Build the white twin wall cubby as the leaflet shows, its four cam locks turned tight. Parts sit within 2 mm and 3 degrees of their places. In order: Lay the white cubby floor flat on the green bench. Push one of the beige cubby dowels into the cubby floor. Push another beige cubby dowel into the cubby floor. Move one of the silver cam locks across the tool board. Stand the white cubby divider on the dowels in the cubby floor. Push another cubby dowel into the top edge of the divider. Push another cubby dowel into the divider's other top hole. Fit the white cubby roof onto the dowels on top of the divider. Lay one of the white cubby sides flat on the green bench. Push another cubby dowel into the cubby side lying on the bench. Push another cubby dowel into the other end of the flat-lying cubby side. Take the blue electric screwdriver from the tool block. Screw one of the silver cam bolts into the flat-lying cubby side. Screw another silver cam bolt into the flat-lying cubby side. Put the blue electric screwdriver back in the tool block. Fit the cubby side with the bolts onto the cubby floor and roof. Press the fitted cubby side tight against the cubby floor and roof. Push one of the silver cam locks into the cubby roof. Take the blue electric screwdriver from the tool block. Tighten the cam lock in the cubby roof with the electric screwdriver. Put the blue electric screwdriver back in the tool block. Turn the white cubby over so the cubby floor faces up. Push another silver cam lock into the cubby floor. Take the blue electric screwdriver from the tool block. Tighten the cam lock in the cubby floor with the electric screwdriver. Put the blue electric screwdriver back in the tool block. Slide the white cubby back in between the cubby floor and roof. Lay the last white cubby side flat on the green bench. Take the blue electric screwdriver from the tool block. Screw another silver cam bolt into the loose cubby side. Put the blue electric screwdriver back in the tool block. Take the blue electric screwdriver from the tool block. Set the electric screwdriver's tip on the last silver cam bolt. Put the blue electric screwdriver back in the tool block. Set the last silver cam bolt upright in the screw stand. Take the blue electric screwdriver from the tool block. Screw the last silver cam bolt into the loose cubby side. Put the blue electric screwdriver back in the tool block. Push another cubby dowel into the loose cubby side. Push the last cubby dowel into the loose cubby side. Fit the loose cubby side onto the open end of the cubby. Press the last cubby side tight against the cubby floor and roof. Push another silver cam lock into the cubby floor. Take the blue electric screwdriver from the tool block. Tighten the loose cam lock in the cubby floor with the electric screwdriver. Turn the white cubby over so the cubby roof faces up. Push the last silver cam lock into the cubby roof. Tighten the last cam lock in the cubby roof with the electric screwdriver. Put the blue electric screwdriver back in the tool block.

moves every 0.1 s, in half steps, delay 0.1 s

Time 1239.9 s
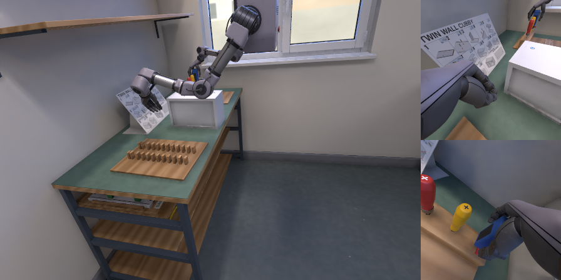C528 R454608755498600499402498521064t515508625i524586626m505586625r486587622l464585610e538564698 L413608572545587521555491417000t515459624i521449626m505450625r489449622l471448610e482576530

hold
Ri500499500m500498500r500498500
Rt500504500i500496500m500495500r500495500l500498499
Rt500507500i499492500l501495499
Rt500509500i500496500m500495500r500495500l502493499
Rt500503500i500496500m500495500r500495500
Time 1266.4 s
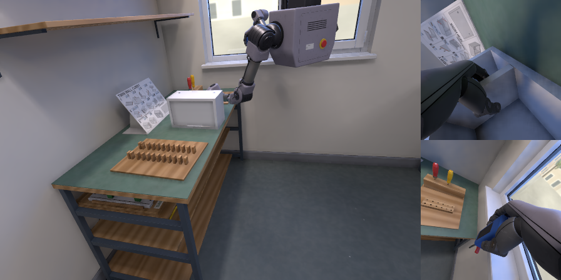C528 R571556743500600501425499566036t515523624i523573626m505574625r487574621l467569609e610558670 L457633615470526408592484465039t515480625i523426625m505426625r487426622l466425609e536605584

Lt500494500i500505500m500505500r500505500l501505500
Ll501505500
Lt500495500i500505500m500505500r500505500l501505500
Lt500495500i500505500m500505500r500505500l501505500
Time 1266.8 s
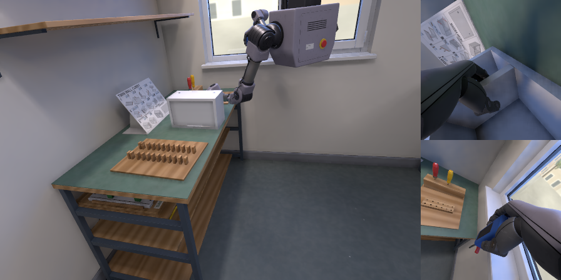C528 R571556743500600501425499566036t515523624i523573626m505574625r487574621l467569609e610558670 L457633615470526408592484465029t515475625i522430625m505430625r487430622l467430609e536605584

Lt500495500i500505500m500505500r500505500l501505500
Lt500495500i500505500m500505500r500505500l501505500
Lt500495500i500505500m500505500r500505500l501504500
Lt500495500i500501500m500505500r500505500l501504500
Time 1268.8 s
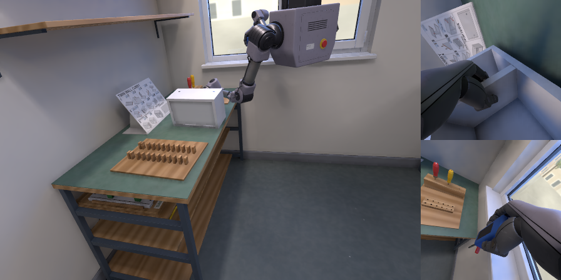C528 R572556743500600501425499566036t513523624i523573626m505574625r487575622l467569609e610558670 L458627618472544415591485462009t516464624i522438626m505440625r488442622l470444609e536605584

L503452529530498491500
L502460527529500493500
L503468525530500491500
L502472522530498491500
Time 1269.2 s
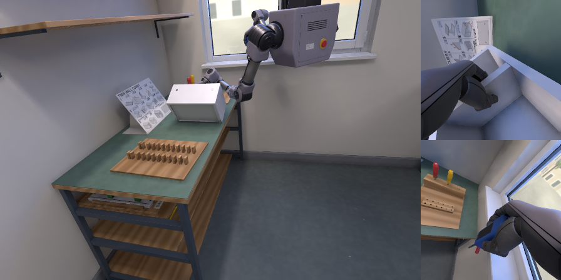C528 R572556743500600501425499566036t514523624i523573626m505574625r487574622l467569609e610558670 L459620624476564427590488459009t516464624i522438626m505440625r488443622l470444609e535604586

L502474522530498491500
L502478522527500492500
L502478522528500490500
L500478522528500490500
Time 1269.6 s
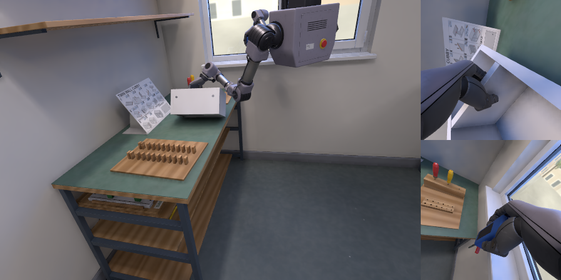C528 R572556743500600501424499566036t514523624i523573626m505574625r487574622l467569609e610558670 L460617628482580443590490457009t517464624i522437626m505441625r488444621l470444609e533604585

R497496503 L496476520530500491500
L498480516529498493500
L498482516530498491500
L498484516530500491500
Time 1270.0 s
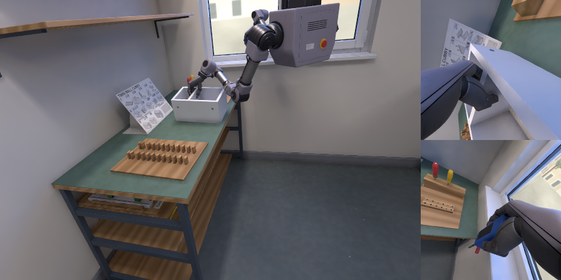C528 R572556743500600501424499566036t514523624i523573626m505574625r487574622l467569609e610558670 L461616632488592462589493456009t517464624i522437626m505441625r488444621l470444609e530604581

L497484518532500491500t503463479m500511495
L498486516532500490500
L498488514531500489500
L498488514531498489500
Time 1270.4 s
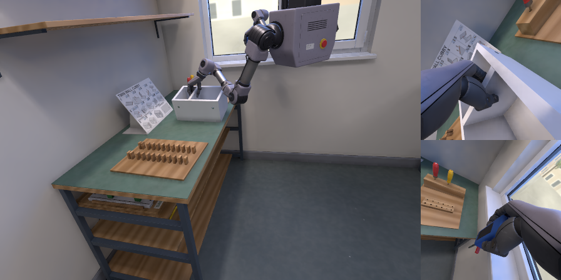C528 R572556743500600501425499566036t514523624i523573626m505574625r487574622l467569609e610558670 L461615636495599484589497454009t517464624i522438626m505440625r488443621l470444609e526605574

Rt506538485i498476492r500493499 L498488514532498490500
L497488514532500490500
L495486511532500490500
L497488512530500491500
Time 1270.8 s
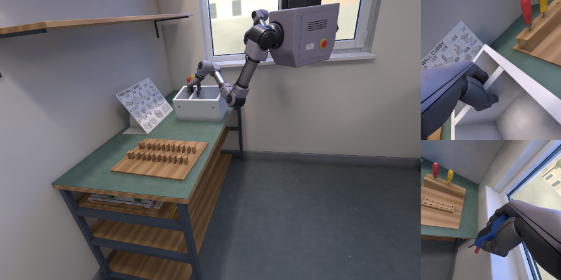C528 R572556743500600501425499566036t516522624i523573625m505574625r487574622l467569609e610558670 L461616639502600506589501454009t516464624i522439626m505441625r488443621l470444609e521605564

L498492510527498492500
L499502508520498493500
L498508506515500495500
L497516503508500497500
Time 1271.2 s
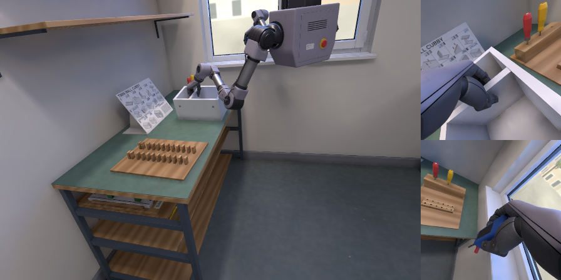C528 R572556743500600501425499566036t516522624i523573625m505574625r487573622l467569609e611558670 L462617642507597523589504455009t516464624i522439626m505441625r488443621l470444609e519605556

L496522498
L498526499
L498522499
L498520499
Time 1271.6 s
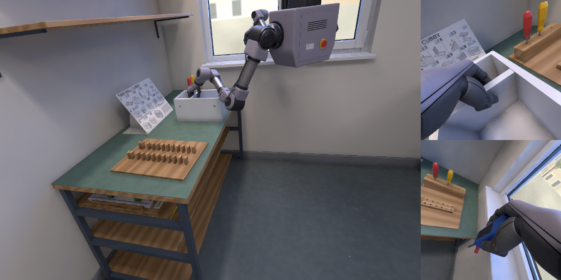C528 R572556743500600501425499566036t516522624i523573625m505574625r487573622l467569609e610558670 L461621642508596525589505455009t517465624i522439626m505442624r488444621l470444609e521606554

Lt504461479m500509497r500502499
hold
hold
L500528500t501479492i499511496m500504498r500501500
Lt500501500i500501500m500500499r500501500
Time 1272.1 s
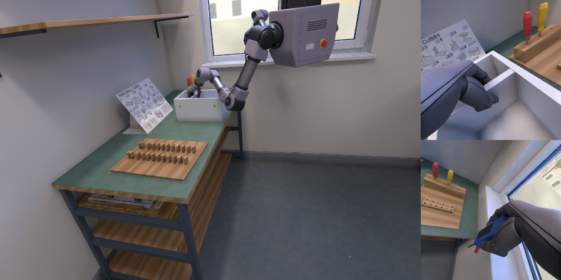C528 R571556743500600501425499566036t516522624i523573625m505574625r487573622l467569609e610558670 L461621642507596526589505455009t517465624i522439625m505442624r488445621l470444609e521606554

Li500499500r500499500l500499500
Lm500499500
Lt500499500i500499500m500499501r500498500l500498500
Lt500500499i500499500m500498501r500498500l500498500
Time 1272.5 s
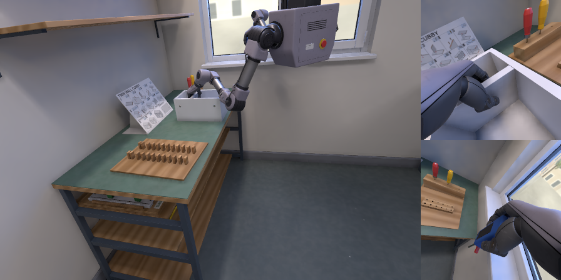C528 R571556743500600501425499566036t516522624i523573625m505574625r487573622l467569609e610558670 L461624643508596525589504455014t517468624i522437626m505440624r488443621l470443609e521607554

Lt500504499i500495499m500495500r500495500l499495500
Lt499510499i501491499m500489500r499490501l498490500
Lt498512500i501489499m500487500r499489501
Lt498510501i501491500m500489501r499489501l497488500
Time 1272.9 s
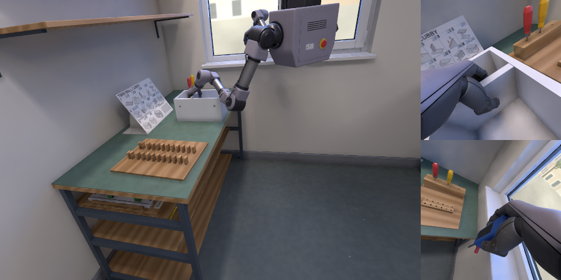C528 R571556743500600501425499566036t516522624i523573625m505574625r487573622l467569609e610558670 L461624642508596525589504455030t516476624i523429625m505430624r488434621l468434609e522607554

Li500496501m500495501r499491500l498491500
Li500500501m500499501
hold
Rt503538485m500489496r500493498 Lt500499500
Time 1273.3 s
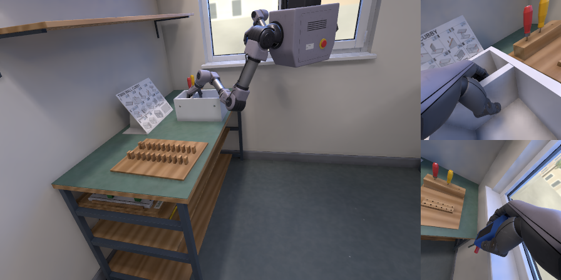C528 R571556743500600501425499566036t516522624i523573625m505574625r487573622l467569609e610558670 L461624642508596525589504455040t515481625i523425626m505426625r487426622l466425609e522607554

hold
hold
L498476495
L496450488
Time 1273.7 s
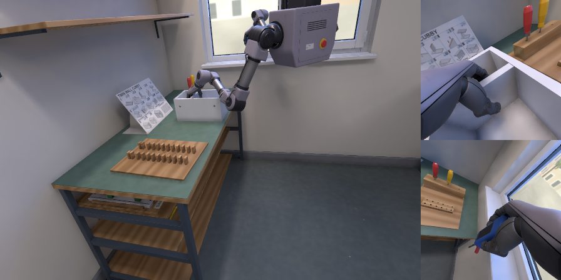C528 R572556743500600501425499566036t515522624i523572625m505573624r487573622l467569609e610558670 L461623642508596525589504455039t515480625i523426626m505426625r487425622l466425609e521606554

L493440484
L493442486
L495444487
L496452490
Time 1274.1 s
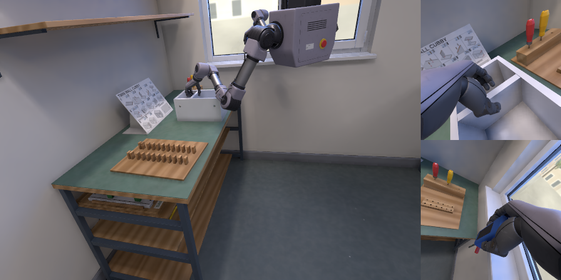C528 R571556743500600501425499566036t515522624i523572625m505573624r487573622l467569609e610558670 L460610639508596525589504455039t515480625i523426626m505426625r487425622l466425609e513602551

L497466492
L498482495
L501492498
hold
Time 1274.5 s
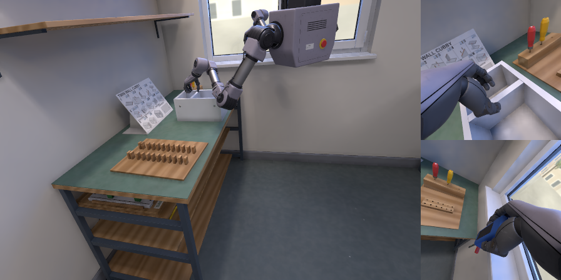C528 R571556743500600501425499566036t515522624i523572625m505573624r487573622l467569609e610558670 L460605637508596525589504455039t515480625i523426626m505426625r487425622l466425609e510600549

hold
L499500502
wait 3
L516480530507502494500
L531460561514504488500
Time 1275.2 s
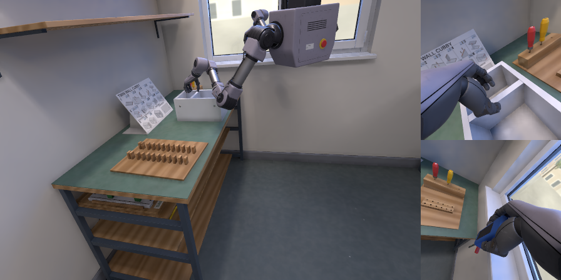C528 R571556743500600501425499566036t515522624i523572625m505573624r487573622l467569609e610558670 L460605638509596525589504455039t515480625i523426626m505426625r487425622l466425609e510600552

L539450579517504485500
L540452577517504485500
L539452574516506487500
L539452574516506487500
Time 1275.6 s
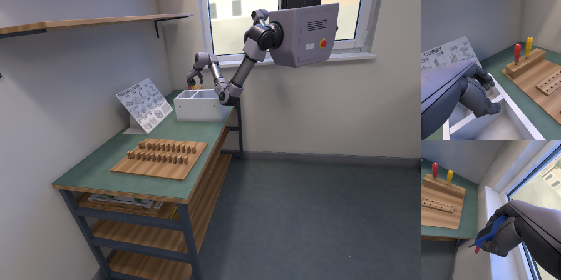C528 R571556743500600501425499566036t515522624i523572625m505573624r487573622l467569609e610558670 L469595654519591536588500452039t515480625i523426626m505426625r487425622l466425609e515601571

L538452576516504487500
L537454574516504487500
L539452574517506485500
L539452574517506485500
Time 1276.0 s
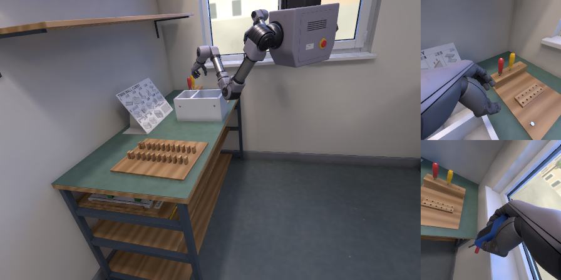C528 R571556743500600501425499566036t515522624i523572625m505573624r487573622l467569609e610558670 L477584671529584546586498449039t515480625i523426626m505426625r487425622l466425609e521597588

L537454574516504487500
L536456571516504487500
L523472544510502491500
hold
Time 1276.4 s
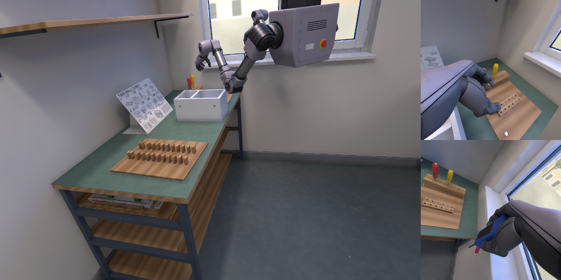C528 R572556743500600501425499566036t515522624i523572625m505573624r487573622l467569609e610558670 L485574686539575553584495445039t515480625i523426626m505426625r487425622l466425609e525592600

hold
hold
hold
hold
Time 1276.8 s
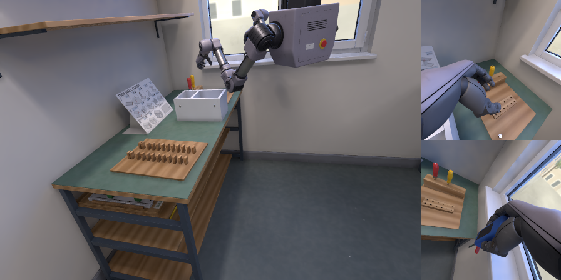C528 R571556743500600501425499566036t515522624i523572625m505573624r487573622l467569609e610558670 L485574686539574554584495446039t515480625i523426626m505426625r487425622l466425609e525593600

B497501505
B489501518
B478502536
B468503551
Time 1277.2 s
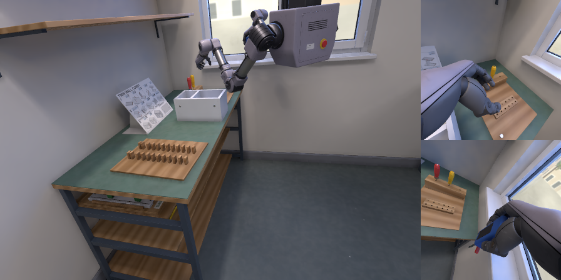C528 R567555740500600501422499563036t515522624i523572625m505573624r487573622l467569609e607558666 L482574680537574556586496448039t515480625i523426626m505426625r487425622l466425609e525593591

B462503560
B462503560
B468503553
B476502541
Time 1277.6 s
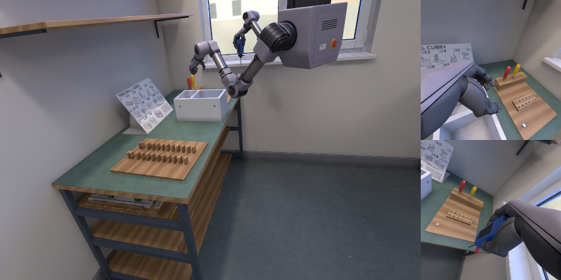C528 R544556714500600501413499549036t515522624i523572625m505573624r487573622l467569609e597558649 L472574641527574561593495464039t515480625i523426626m505426625r487425622l466425609e529593562

B487501522
hold
hold
hold
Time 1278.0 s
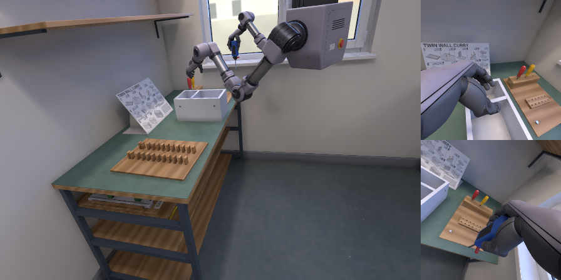C528 R538556706500600501410499544036t515522624i523572625m505573624r487573622l467569609e595558645 L470574629524574563595495469039t515480625i523426626m505426625r487425622l466425609e531593555

hold
hold
hold
L498504504497500501500
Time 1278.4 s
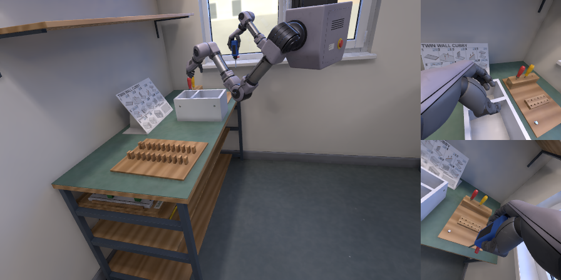C528 R538556706500600501410499544036t515522624i523572625m505573624r487573622l467569609e595558646 L469574629524574562595495469039t515480625i523426626m505426625r487425622l466425609e531593556

L493530512488504508500
Rt505539485i498477493 L486556524477506514500
L483568530470506516500
L481570531469508517500
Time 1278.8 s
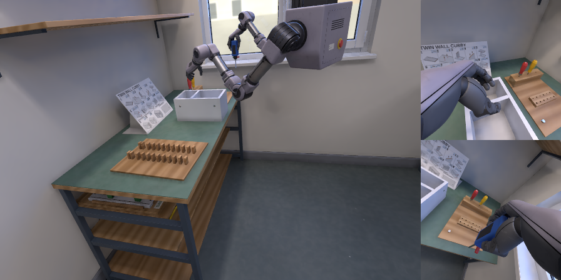C528 R538556706500600501410499544036t515522624i523573625m505573624r487573622l467569609e595558646 L467582632521583553594498467039t515480625i523426626m505426625r487425622l466425609e534591561

L481572531468508519500
L481570529470506520500
L484564528473506517500
L486556524477506514500
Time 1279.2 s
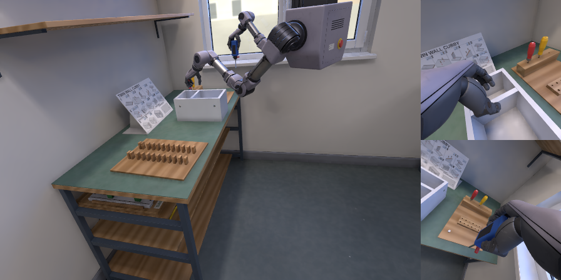C528 R538556706500600501410499544036t516522624i523573625m505573624r487573621l467569609e595558645 L463598637511594531592502461039t515480625i523426626m505426625r487425622l466425609e537588568

L489538515483504510500
L494524510489502506500
hold
L499502502499500502500
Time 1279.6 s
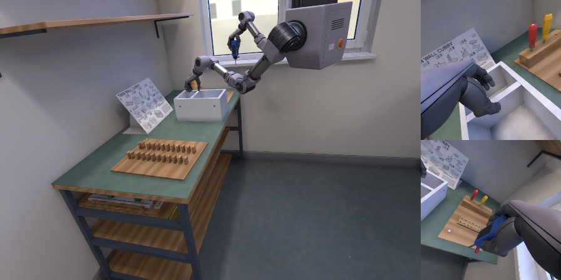C528 R538556706500600501410499544036t516522624i523573625m505573624r487573621l467569609e595558646 L461606640506598520591502458039t515480625i523426626m505426625r487425622l466425609e538586570

hold
hold
L500500500
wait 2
L500526504
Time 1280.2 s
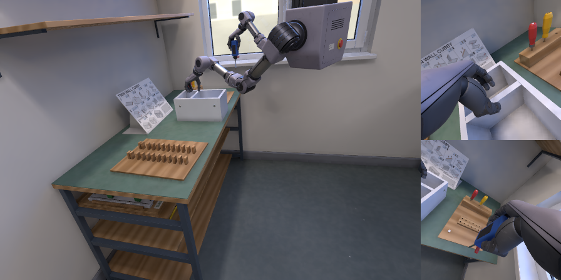C528 R538556706500600501410499544036t516522624i523573625m505573624r487573621l467569609e595558646 L461606640506598520591503458039t515480625i523426626m505426625r487425622l466425609e538587570

L502550510
L505562513
L505560515
L503560514
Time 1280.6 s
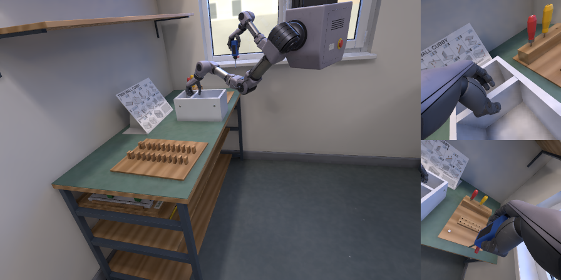C528 R538556706500600501410499544036t516522624i523573625m505573624r487573621l467569609e595558646 L461616642506598520591503458039t515480625i523426626m505426625r487425622l466425609e540588570

L504556512
L503536508
L501512503
hold
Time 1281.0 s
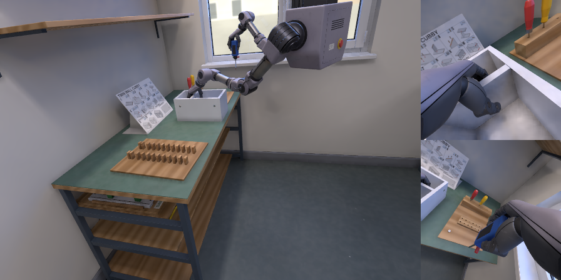C528 R538556706500600501410499544036t516522624i523573625m505573624r487573621l467569609e595558646 L462625644506598520591503458039t515480625i523426626m505426625r487425622l466425609e541589570

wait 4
L499498502
hold
hold
hold
